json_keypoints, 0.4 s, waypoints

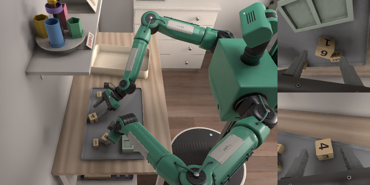R 739 1 73, 75 31 -58, 39 -92 0, 66. L 661 155 82, 38 -27 -89, 46 89 -7, 66. Base. Camera 583 751 1060, -5 -66 -75, -100 4 4
{"right": {"points": [648.6, -36.3, 142.8, 722.1, 40.7, 72.8, 755.2, -38.3, 73.2]}, "left": {"points": [616.0, 187.6, 188.1, 680.9, 193.3, 78.6, 641.5, 117.6, 84.8]}, "base": [0.0, 0.0, 0.000]}

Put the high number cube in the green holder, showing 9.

{"right": {"points": [648.5, -36.4, 142.9, 722.1, 40.6, 72.9, 755.2, -38.4, 73.3]}, "left": {"points": [613.7, 188.7, 184.9, 687.7, 191.0, 81.2, 640.1, 119.8, 81.0]}, "base": [-0.1, 0.2, 0.000]}
